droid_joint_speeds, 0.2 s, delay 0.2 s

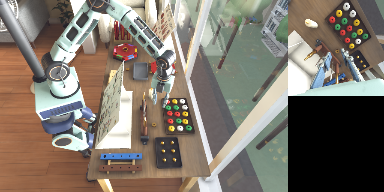R joints -7 42 -49 100 37 57 -102, 471 -237 173, -1 1 -100, 71 -70 -1, 40. Torso joints 375. Base. Camera 140 -758 921, 27 60 -75, 92 -39 2

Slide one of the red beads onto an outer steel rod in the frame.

[0.18, 0.55, 0.02, -0.49, 0.32, 0.08, 0.61, 0.69, 0.000, 0.000, 0.000, 0.00]
